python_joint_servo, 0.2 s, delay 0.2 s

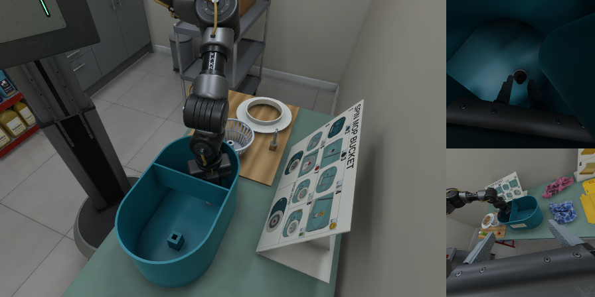R joints 73 65 -43 144 -62 0 -44, 442 -199 460, 47 69 -55, 66 -69 -30, 110. L joints 80 24 -115 74 -60 -2 120, 566 246 62, 0 0 -100, 38 93 0, 30. Torso joints 916. Base. Camera 931 16 705, -54 41 -74, 60 80 0
right.servo_j([1.283, 1.141, -0.746, 2.509, -1.085, 0.000, -0.763])
right.gripper.move(0.110)
left.servo_j([1.392, 0.416, -2.000, 1.290, -1.043, -0.030, 2.089])
left.gripper.move(0.030)
torso.move(0.916)
base.move(0.000, 0.000, 0.000)

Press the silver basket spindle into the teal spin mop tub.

right.servo_j([1.277, 1.142, -0.746, 2.509, -1.082, -0.003, -0.768])
left.servo_j([1.536, 0.444, -1.988, 1.409, -1.163, 0.052, 2.071])
torso.move(0.917)
